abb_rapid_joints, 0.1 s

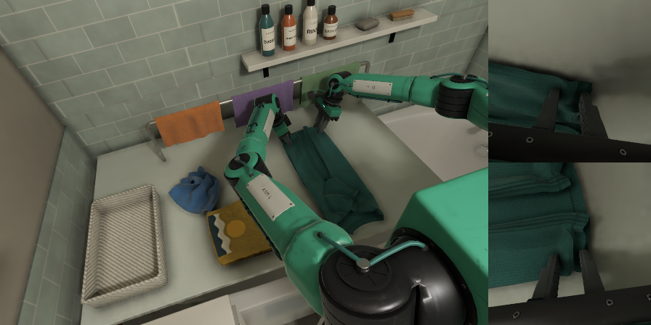R joints 75 9 -90 37 -78 67 -68, 784 -70 18, 1 34 -94, 100 0 1, 26. L joints 69 11 -74 42 86 -72 -65, 773 74 19, 0 -35 -94, 100 -1 0, 26. Torso joints 696. Base. Camera 4 381 820, 66 -10 -74, -29 -95 -13
T_ROB_R: MoveAbsJ [74.5,9.2,-90.5,36.8,-78.3,66.9,-67.6], vmax, fine, tool0;
T_ROB_R: g_MoveTo 25.8;
T_ROB_L: MoveAbsJ [68.7,11.3,-74.1,42.0,85.9,-72.4,-65.2], vmax, fine, tool0;
T_ROB_L: g_MoveTo 25.8;
Set_torso [695.7];
Set_base [0.0,0.0,0.0];

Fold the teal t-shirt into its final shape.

T_ROB_R: MoveAbsJ [74.3,10.1,-90.8,38.7,-78.7,66.2,-66.5], vmax, fine, tool0;
T_ROB_R: g_MoveTo 19.8;
T_ROB_L: MoveAbsJ [68.4,11.4,-74.4,42.6,85.7,-72.7,-64.5], vmax, fine, tool0;
T_ROB_L: g_MoveTo 18.5;
Set_base [-0.1,0.0,0.0];
